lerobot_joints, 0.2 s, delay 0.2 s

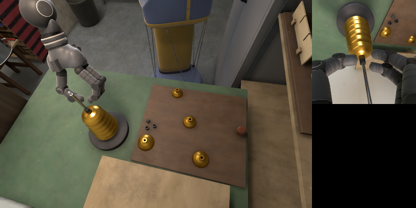R joints 139 61 -124 120 -65 4 65, 754 -363 1164, 48 13 -87, 7 98 19, 25, tips 0 -24 158, 15 23 160, -15 23 160. Torso joints 653. Base. Camera 1039 -103 1624, -47 -7 -88, 5 99 -10
{"j1.pos": 139.3, "j2.pos": 61.0, "j3.pos": -124.3, "j4.pos": 119.9, "j5.pos": -64.9, "j6.pos": 4.4, "j7.pos": 65.1, "grip.pos": 16, "thumb_x.pos": 0.0, "thumb_y.pos": -24.5, "thumb_z.pos": 158.5, "index_x.pos": 15.2, "index_y.pos": 23.4, "index_z.pos": 160.0, "middle_x.pos": -15.2, "middle_y.pos": 22.6, "middle_z.pos": 159.9, "t1.pos": 653.4, "forward.pos": 0.0, "left.pos": 0.0, "turn_left.pos": 0.0}

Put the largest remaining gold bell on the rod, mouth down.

{"j1.pos": 139.5, "j2.pos": 55.1, "j3.pos": -123.3, "j4.pos": 125.6, "j5.pos": -69.6, "j6.pos": 0.4, "j7.pos": 87.2, "grip.pos": 16, "thumb_x.pos": 0.0, "thumb_y.pos": -24.9, "thumb_z.pos": 159.0, "index_x.pos": 15.2, "index_y.pos": 23.6, "index_z.pos": 159.9, "middle_x.pos": -15.2, "middle_y.pos": 22.4, "middle_z.pos": 160.2, "t1.pos": 652.8, "forward.pos": 0.1, "left.pos": 0.0, "turn_left.pos": 0.0}
